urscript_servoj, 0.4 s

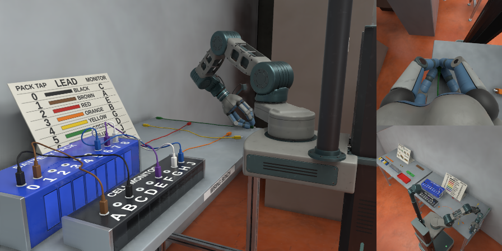R joints 54 -27 55 87 66 65 -132, 308 -396 24, -72 -7 -69, 42 75 -51, 10, tips 0 -10 158, 11 0 159, 0 19 156, -19 0 156. Torso joints 593. Base. Camera -119 1043 360, 45 -87 -23, -89 -46 -1
servoj([0.9378, -0.4762, 0.9678, 1.5191, 1.1537, 1.1390, -2.3111])
rq_move(238)
set_thumb([0.000, -0.010, 0.158])
set_index([0.011, 0.000, 0.159])
set_middle([0.000, 0.019, 0.156])
set_ring([-0.019, 0.000, 0.156])
set_torso([0.593])
set_base([0.000, 0.000, 0.0000])

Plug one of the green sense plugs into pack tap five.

servoj([0.9409, -0.4780, 0.9690, 1.5228, 1.1446, 1.1362, -2.3048])
rq_move(255)
set_thumb([0.000, 0.012, 0.143])
set_index([-0.022, 0.000, 0.134])
set_middle([0.000, -0.012, 0.137])
set_ring([0.010, 0.000, 0.137])
set_base([0.000, 0.000, 0.0002])
